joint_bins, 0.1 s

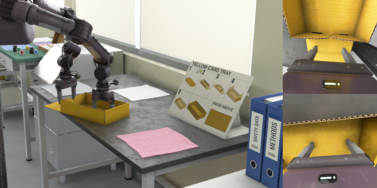R joints 71 8 -116 68 -57 -7 -70, 455 -33 815, 0 0 -100, 68 -74 0, 110. L joints 65 40 -117 114 -56 -34 109, 274 142 837, 2 -1 -100, -75 -66 -1, 82. Torso joints 859. Base. Camera 343 -2146 1523, 14 95 -28, 99 -14 0

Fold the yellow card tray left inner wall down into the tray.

128 128 128 128 128 128 128 255 128 134 124 135 133 121 119 180 128 128 128 128
